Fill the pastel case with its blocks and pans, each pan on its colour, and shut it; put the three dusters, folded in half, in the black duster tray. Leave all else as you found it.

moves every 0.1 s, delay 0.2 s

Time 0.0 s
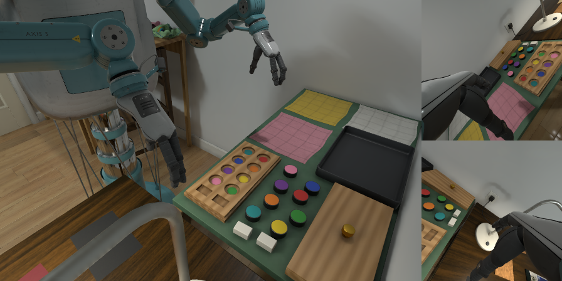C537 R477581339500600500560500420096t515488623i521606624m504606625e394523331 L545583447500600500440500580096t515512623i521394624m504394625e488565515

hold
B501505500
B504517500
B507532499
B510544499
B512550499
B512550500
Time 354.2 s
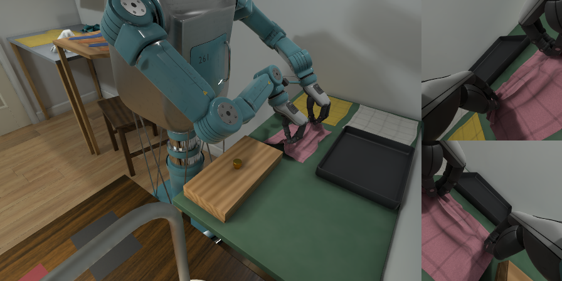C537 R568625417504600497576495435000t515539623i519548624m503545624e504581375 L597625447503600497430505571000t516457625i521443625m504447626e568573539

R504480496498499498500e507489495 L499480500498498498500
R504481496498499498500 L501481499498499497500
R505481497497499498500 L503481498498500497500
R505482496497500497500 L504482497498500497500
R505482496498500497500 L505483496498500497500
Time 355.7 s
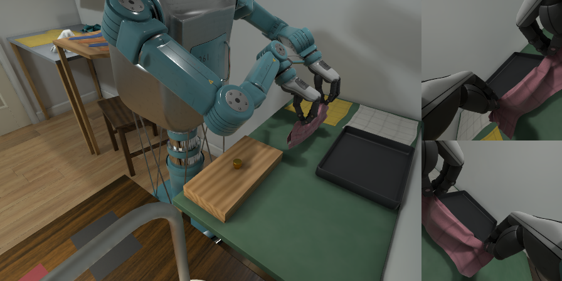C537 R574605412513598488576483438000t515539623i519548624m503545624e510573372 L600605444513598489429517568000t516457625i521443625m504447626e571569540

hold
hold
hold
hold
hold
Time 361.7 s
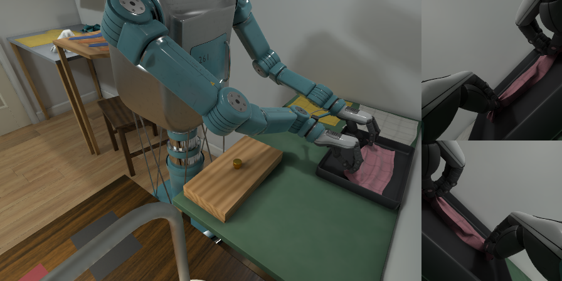C537 R605630385544582463565442450000t515539623i519548624m503545624e509578379 L631630417545581463442558557000t516457625i521443625m504447626e558595509

R496503503 L497503503500500499500
L499501501
hold
hold
hold
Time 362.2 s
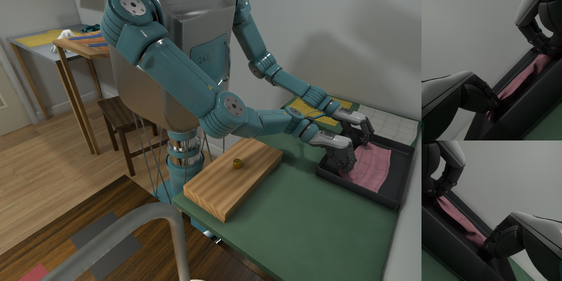C537 R603631386545581463565442451000t515539623i519548624m503545624e507580379 L629631418546581463443559557000t516457625i521443625m504447626e555597511

hold
Rt501511496i501491496m501498499 Lt501483493i500508497m500506497
Rt501501499i501502500m501509501 Lt500497497i500500499m500497499
Rt500488501i501517502m500517501 Lt500514499i500490500m500486499
Rt499484502i501521501m500524501 Lt499520500i500487501m500485500
R500500500500500499500i501518500 Lt499521501i500487501m500485500
Lt499511500i500494500m500492500
Lt500503500i500498500m500497500
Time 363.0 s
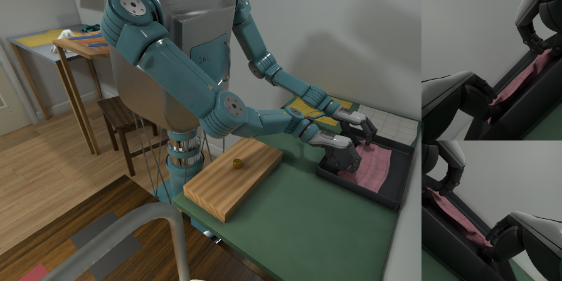C537 R603631387545581463564441451026t515526624i521567626m504567625e507581379 L630631418546581463443559557027t515474624i521432625m504433625e555597511

hold
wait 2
R500500500501500501500 L500500500500500501500t500501500
R500499500501500502500 L500500500501500502500
R500498499503500503500 L500498499502500504500
R500498499504500505500 L500497499504500506500
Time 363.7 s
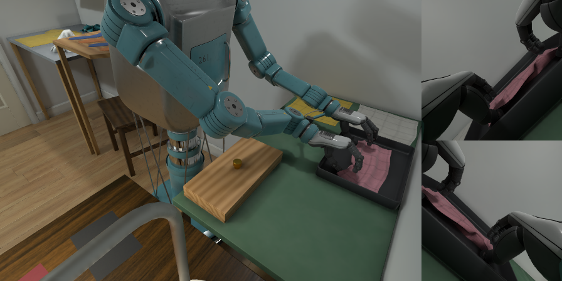C537 R603631387545582463565442450032t515523625i521570625m504570625e507580379 L629631418545581463442558557032t515476624i521430625m504430625e556596511

R501498499504500506500 L500497500505500506500
R501498500504500505500 L499498500504500505500
R500498499 L500499500502500503500
hold
hold
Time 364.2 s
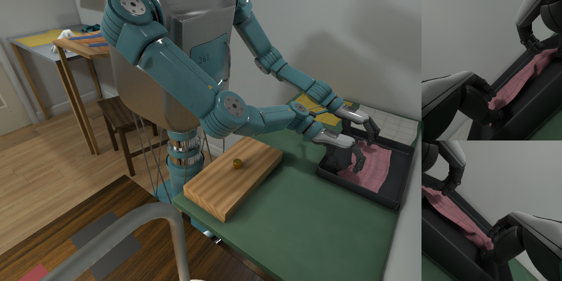C537 R603630387538587469569451447032t515523625i521570625m504570625e508579377 L629630418538587468437549561033t515477624i521430625m504430625e562592512

R500500501
hold
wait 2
R500499500501500501500 L500498500501500501500
R500496500501500502500 L500496500
R500493500502501503500 L500492500502500503500
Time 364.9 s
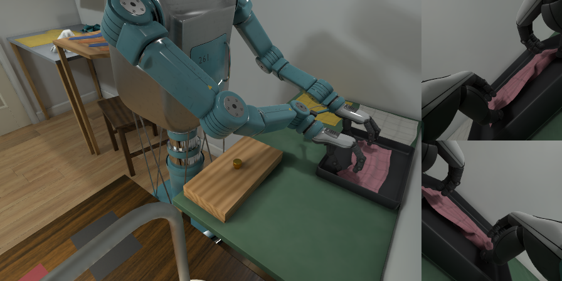C537 R603630387537588469569452446032t515523625i521570625m504570625e508579377 L629630418537588469437548561033t515477624i521430625m504430625e563591512

R500490500504501505500 L499489500504500504500
R499486500505500507500 L499485500506501506500
R498483501506500508500 L499483501507501508500
R498481502508500509500 L498481502508500509500e521478500
R497480503509500511500 L496480503509500511500
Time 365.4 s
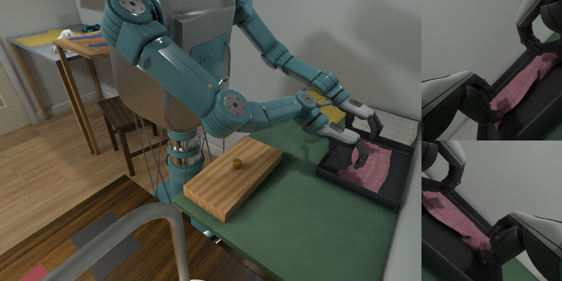C537 R602624387528593476573463443032t515523625i521570625m504570625e509576374 L629624419529593476434537565033t515477624i521430625m504430625e570585513

R496480503509500511500 L496480503509500512500
R496481503509500511500 L495481503509500512500
R496483504509500510500e507486495 L495483503509500510500
R496485504508500509500 L496485503507501509500
R497488502506500508500 L497488502506500508500
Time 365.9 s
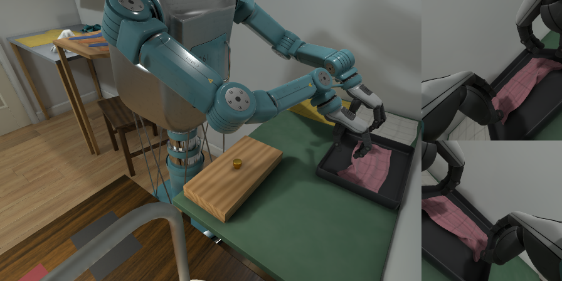C537 R599614389510599492578488439032t515523625i521570625m504570625e512569370 L625614421510599492429512569033t515477624i521430625m504430625e579575510

R498491502504500506500 L498491502505500506500
R499494501503500504500 L499494501503500504500
R499496501 L499496501502500502500
R500498500501500501500
hold
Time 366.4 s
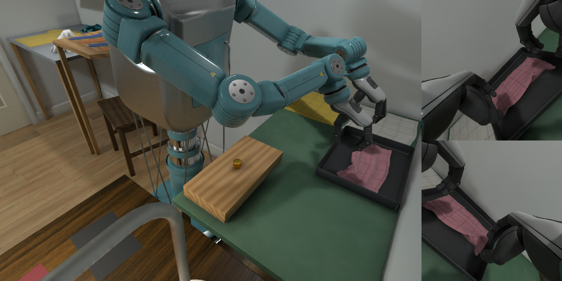C537 R598610391500600500579500438032t515523625i521570625m504570625e514566370 L624610422500600500428500570033t515477624i521430625m504430625e582572507

hold
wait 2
R498500502t500495500i500505500m500505500 L499500501t500506500i500494500m500494500
R496501504t500493500i500507500m500507500 L497501503t500507500i500493500m500493500
R492502507 L494501506
R488502510 L491502509
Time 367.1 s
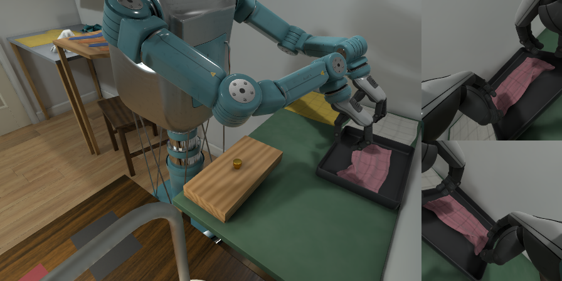C537 R597610391500600500579500438036t515521625i521573625m504572625e513566370 L624610423500600500428500570038t515480624i521427625m504427625e581572508

R484503515 L487503512500499500500
R481503519 L484503515
R478504522 L481503518500499501500
R476504524 L480504520
R474505525500499500500e495509503 L479505521500499500500
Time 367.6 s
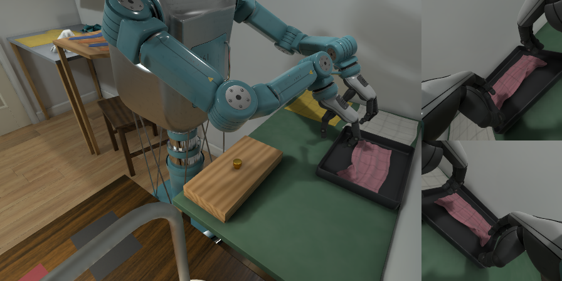C537 R589611399500600500579500438046t515517625i521577625m504577625e510571370 L617611429501600500427500569046t515484624i521423625m504423625e579573516

R473505525e496508503 L478505521500499500500
R473505525 L478505521
R474504526500500501500 L478505521500499501500
R474504526 L478504521
R474504525 L479504521500499500500
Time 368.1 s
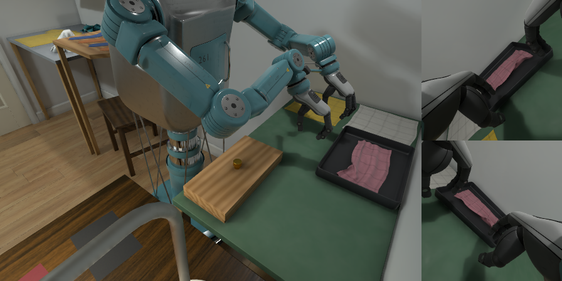C537 R576613412501600500579500439046t515517625i521577625m504577625e508577373 L606613440500600500426500568046t515484624i521423625m504423625e574573530

R476504523e501503507 L481504519e493491521
R480504520e505496504 L483504517
R484503516e506493502 L486503513500499501500
R487502513500499500500e506493502 L488502510
R491502508e504496502 L492501507
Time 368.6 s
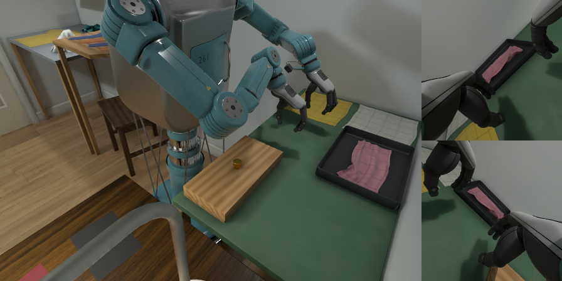C537 R563616424500600500579500439046t515517625i521577625m504577625e508578377 L595615450500600500425500567046t515484624i521423625m504423625e570569541

R495501505 L496501504
R498500502500500501500 L498501502
R499500501
hold
hold
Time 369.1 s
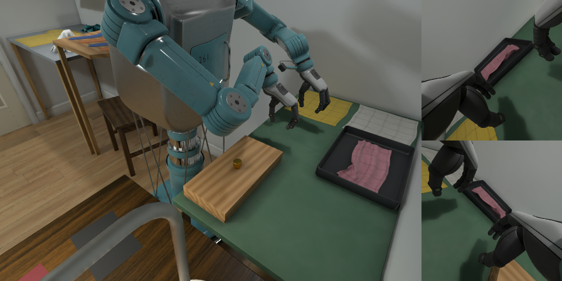C537 R560616428500600500580500439046t515517625i521577625m504577625e509577377 L592616453500600499425500566046t515484624i521423625m504423625e569568543

hold
Le493512498
Le485523496
Le480529493
Le478530491
Le476531488
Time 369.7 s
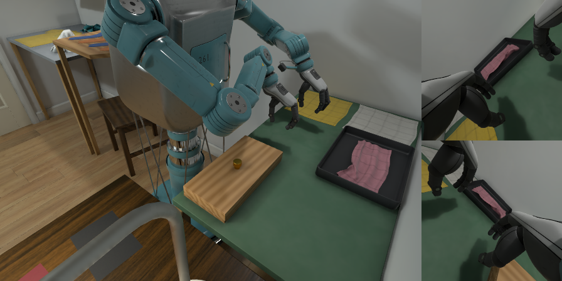C537 R560616428500600500580500439046t515517625i521577625m504577625e509577377 L592616453499600499425500566046t515484624i521423625m504423625e564576542

Le474532484
Le472532480
L500500500e471530477
Le471528473
Le471526470
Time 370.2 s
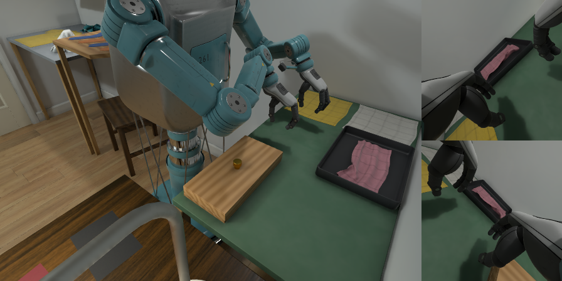C537 R560616428500600500580500439046t515517625i521577625m504577625e509577377 L592616453499600499425500566046t515484624i521423625m504423625e549592533

Le471523467
Le475518468
hold
hold
hold
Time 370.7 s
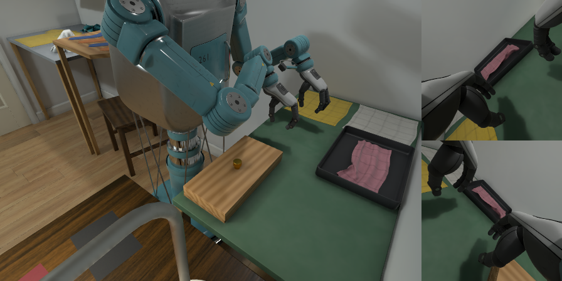C537 R560616428500600500580500439046t515517625i521577625m504577625e509577377 L592616453499600499425500566046t515484624i521423625m504423625e536603519

L500500500
hold
Le494503492
Le487507481
Le483509474
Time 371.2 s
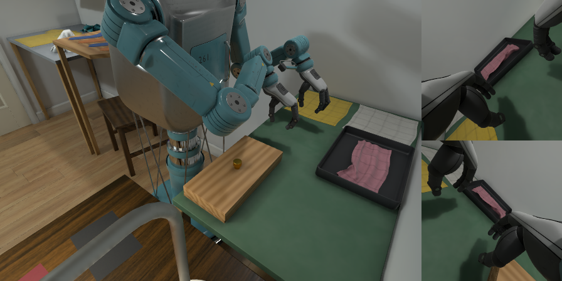C537 R560616428500600500580500439046t515517625i521577625m504577625e509577377 L593616453500600499425500566046t515484624i521423625m504423625e536603518

Le482508471
Le482506469
Le485504472
hold
hold
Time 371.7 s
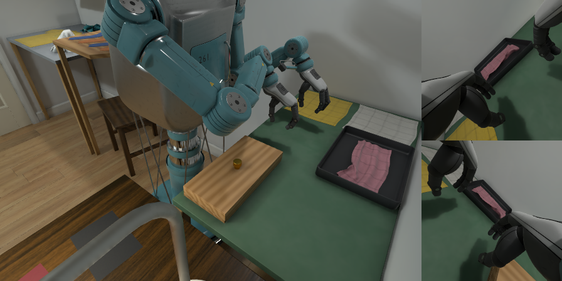C537 R560616428500600500580500439046t515517625i521577625m504577625e509577377 L592616453499600499425500566046t515484624i521423625m504423625e526607504

hold
hold
hold
B502504503
B507514510
B513527518
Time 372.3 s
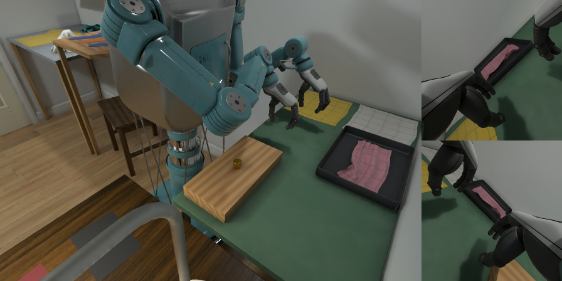C537 R560616428500600500580500439046t515517625i521577625m504577625e510577378 L592616453500600499425500566046t515484624i521423625m504423625e526607503

B518539526
B522547533
B524552536
B524553537
B523550534
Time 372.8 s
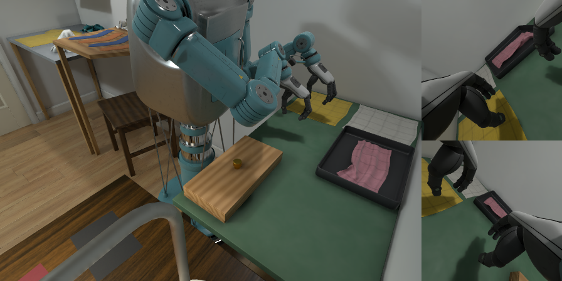C537 R580616448500600500585500447046t515517625i521577625m504577625e538577395 L610616476500600499419500559046t515484624i521423625m504423625e541607522

B520543530
B515533523
B509520514
hold
hold
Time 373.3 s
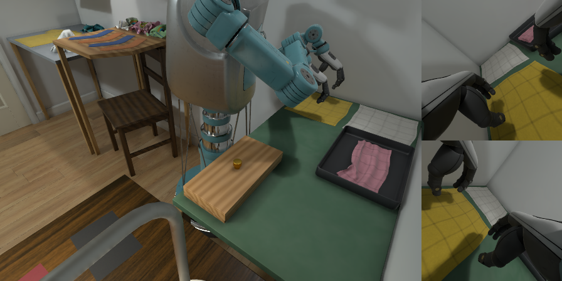C537 R602616475500600499590500457046t515517625i521577625m504577625e563577416 L629616506500600499413500549046t515484624i521423625m504423625e554607542

hold
hold
hold
hold
hold
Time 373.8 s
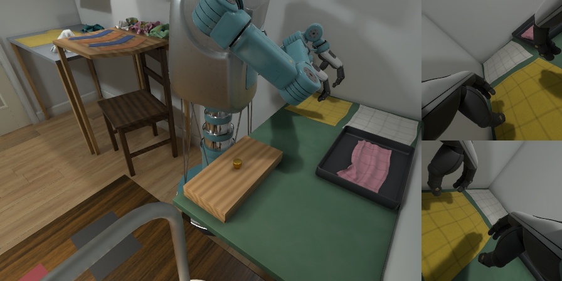C537 R602616475500600500590500457046t515517625i521577625m504577625e563577415 L629616507500600499413500549046t515484624i521423625m504423625e554607542

R501501500 L501501500e501500504
R501503501 L501503501e502499509
R502505501 L502505501e501499511
R503507501 L503507501e500499511
R504509501 L504509501e500499511
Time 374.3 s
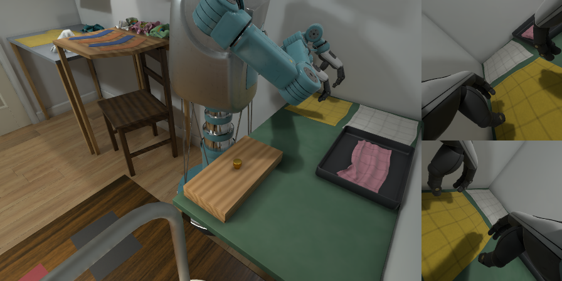C537 R602617476500600500590500457046t515517625i521577625m504577625e563577416 L629617507500600500413500549046t515484624i521423625m504423625e554607545

R505512502 L505512502e499499512
R506515502 L507515503500499499500e500498516
R506516502500499500500 L507517503e501497519
R505517502 L505518502e501496519
R504518502 L504518501e498498512
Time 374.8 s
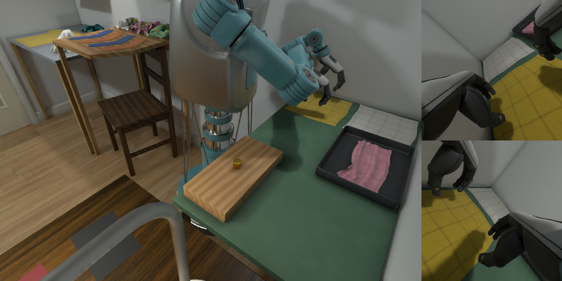C537 R605623476500600500590500457046t515517625i521577625m504577625e562579417 L632623508500600500413501548046t515484624i521423625m504423625e555606552

R502517501 L502517501
R501515500 L501515501
R500512500 L500512500
R500509501 L500509500
R500506501 L500506500
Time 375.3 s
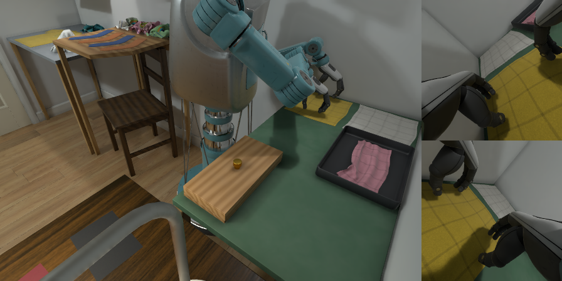C537 R607632477500600499591500458046t515517625i521577625m504577625e560581418 L634632508500600499413501548046t515484624i521423625m504423625e553605555

R500504500 L500504500
L500502500
hold
hold
hold
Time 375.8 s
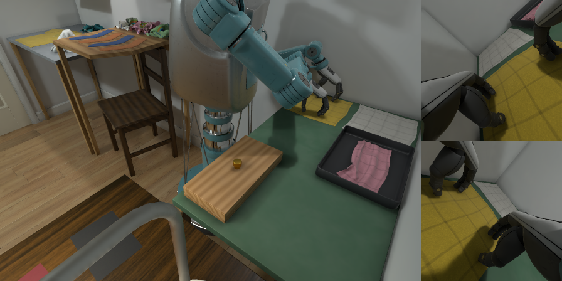C537 R607634477500600500591500458046t515517625i521577625m504577625e560582419 L634634508501600499413501549046t515484624i521423625m504423625e553605555

hold
R500501500 L500501500
R500503500 L500503500
R500504500 L500504500500500499500
R500504500 L500504500
R500503500 L500504500
R500503500
Lt501499500
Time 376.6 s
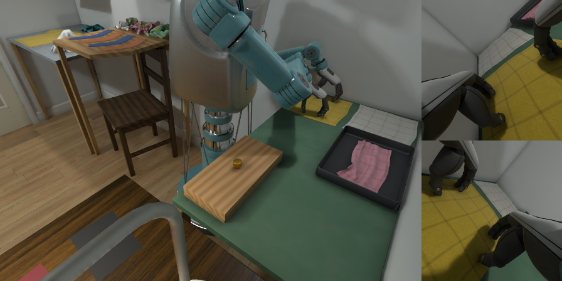C537 R607635477500600500591500458046t515517625i521577625m504577625e559582419 L634635508502600499413502548047t515484624i521423625m504423625e552605555

R500502500t501499500 L499503500499500500500
hold
R500501500500500499500m501501500 L500502500t501499501
hold
Rt502499500
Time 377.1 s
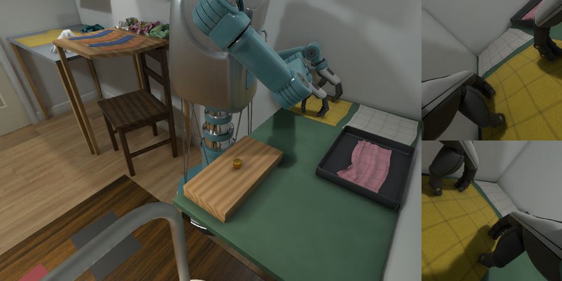C537 R607635477500600500591500458046t514516624i521577625m504577625e559582419 L634635508501600499413502549047t514484624i521423625m504423625e552605556

Lt501498500
hold
Lt502498500
L500503501500500500500
L500502500500500501500
R500502500
L500502500500500500500
hold
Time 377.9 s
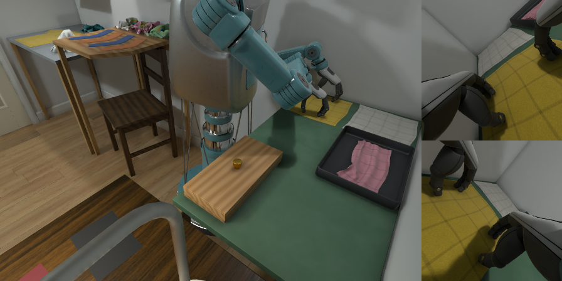C537 R607635477500600500591500458047t515516624i521577625m505578625e559582419 L634635508500600499413501549046t515484625i521423625m504423625e553605555

R500501500t503500500
Lt501498500
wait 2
Rt500505500i500495500m500495500 Lt500494500i500506500m500505500
Rt500511500i500489500m500489500 L500502500500500500500t500488500i500511500m500511500
Rt500511500i500488500m500488500 Lt500487500i500512500m500512500
R501502500t500505500i500499500m500497500 Lt500493499i500503500m500501500
Rt501508498i499496499m500498499 L501502499t501483496i500507498m500503499
R501502499t501516497i499491498m500496499 Lt502476494i499512497m500506498
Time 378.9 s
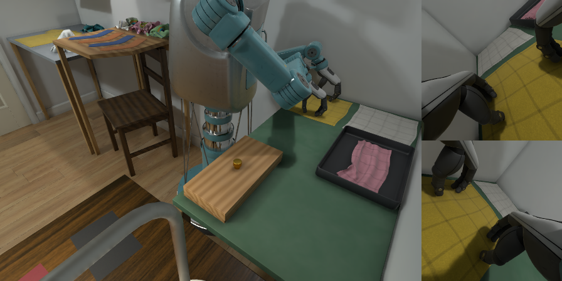C537 R607635478500600500591500458029t515523625i521567625m505567625e559582419 L633635509500600500413500549031t515479625i521433626m504433625e553605556

Rt502521495i499487497m500494498 Lt502477494i499513497
L500500500500500500500t501487496
Rt501511497i500493498m500494499 L500500500t500493498i500505498m501504499
Ri500495499 L500501500t500499500i500502499m500502500
R500501500500500501500m500496500 L500502500t500502501i501500500
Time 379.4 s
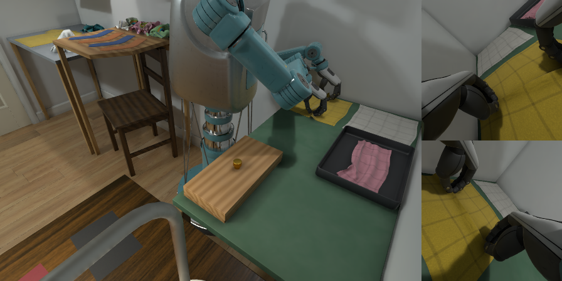C537 R607636477501600500591499458003t516542620i520557623m505562623e559582419 L634636508500600500413500549001t516457620i520444623m504439623e553605555

Rt500501500i500497500 L500503500t499504502i500499501m500500501
R500502500t499499501i500498500m500499501 Lt499506502i500498501m500499501
Rt499497502i500500501 Lt499506502
R499502500500500500500t499496502 Li500497502
Rt499496502 Lt500505502
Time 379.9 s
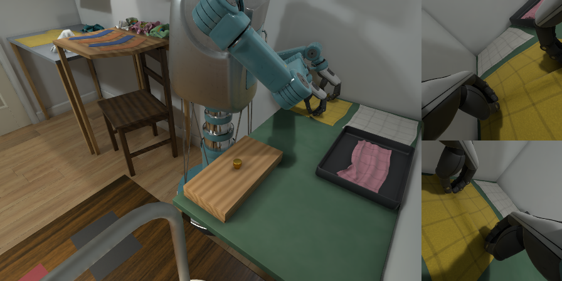C537 R607636477500600500591500458002t516540622i520555623m505558624e559582419 L634636508501600499413501549004t516461622i521444623m504441623e552605555

Li501496502m500498502
R500503500t500496501i501501501 L500504501
Rm499500501 Lm500499501
Ri500502501 Li500497501
Rt500501500i500499500m500499500 L499504501t500499500i500499500m500500501
R499502501t500508498i500496499m500497499 L499503501t500493498i500503499m500502499
Rt501514495i500491497m500495498 L499502501t501487495i499508497m500505498
Rt501514495i499491496m500494498 Lt501487495i499509497
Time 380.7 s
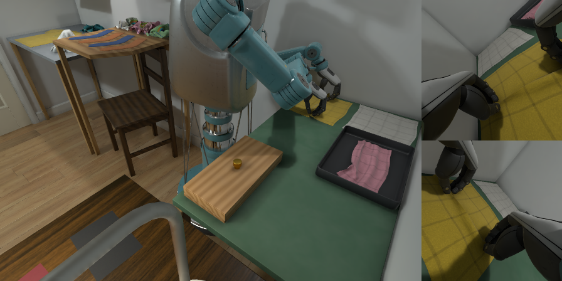C537 R607636477500600500591500458002t516539623i521554624m504558624e559582419 L634636508501600499413501549003t516461622i521444624m504441624e552605555

hold
Rt501513495i499490496
Rm500497499 L500502501i500509497m500502500
Lt502490496
Rt502514494 Lt502489496
Li499509496m500502499
Li499510496
hold
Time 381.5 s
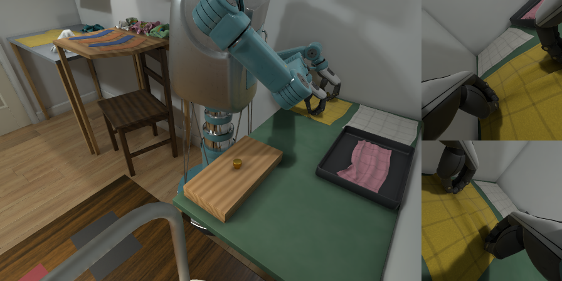C537 R607636477500600500591500458000t516541623i521554624m504553623e559582419 L634635508500600499413501549000t515457622i521445624m504446623e552605555

Ri500489496
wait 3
R500501501 L500501501
R500500501 L500500501
R500498501 L500498500
R500495500 L500495500
R500492500m501497500 L500492500m500502500
R500491500 L500491500
R500490500 L500490500
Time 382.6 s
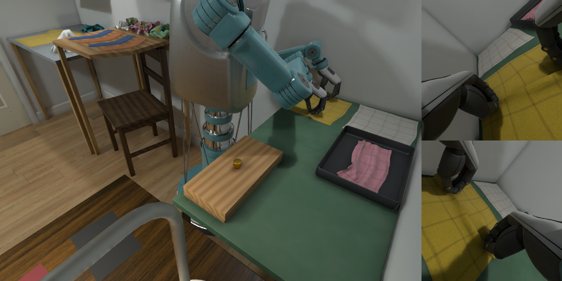C537 R607634477500600500591500458000t516541623i522554625m504552623e560582419 L634634508500600499413500549000t515457622i521445624m504446623e553605556

R500489500t501515495i498489496m500498499 L501489500t502488495m500502499
R500490499 L501490500
R500491500t501515494i498488495m500497498 L500491500
R500492500t501516494i499487495 L500492500
R500493500 L500493500
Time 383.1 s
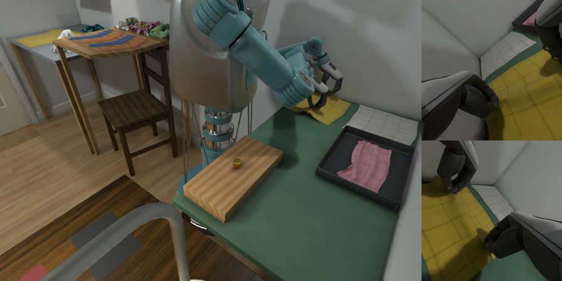C537 R607628477500600500591500458000t516541623i520554625m505551624e561581418 L634628508500600500413500549000t515457622i521445624m504447623e555605556

R500496500m500497499 L500496500
R500498500 L500497500
R500499500
Ri499486494
Ri499489495m500497499
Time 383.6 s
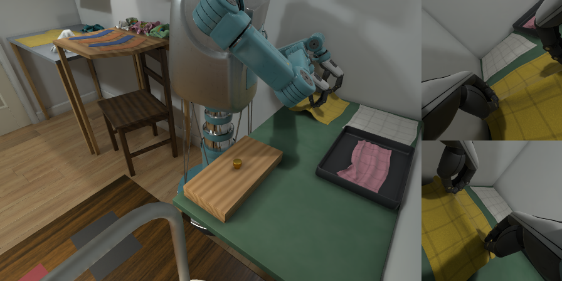C537 R607626477500600500591500458000t515545622i521552625m505550623e561580418 L634626508500600500413500549000t515457622i521445624m504447623e556605556

R500500500
hold
Ri500488495
hold
Rt502508497i500493497m500501500
Rt501492500i501507500m499512501
Rt500477501i501521501m499521502
Rt500474502i501522501m500518502
Rm500515501
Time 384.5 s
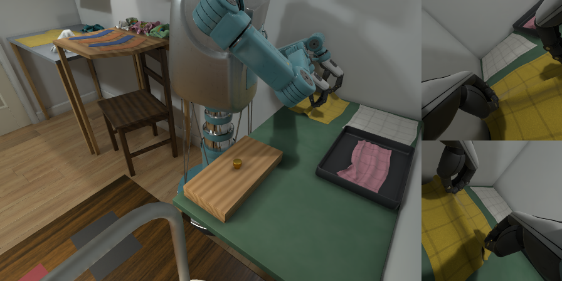C537 R607626477500600500591500458000t515542622i521555625m504556624e561580418 L634626508500600500413500549000t515457622i521445624m504447623e556605556

hold
Rt500497500m500504500
hold
Rt501501500i499499500
hold
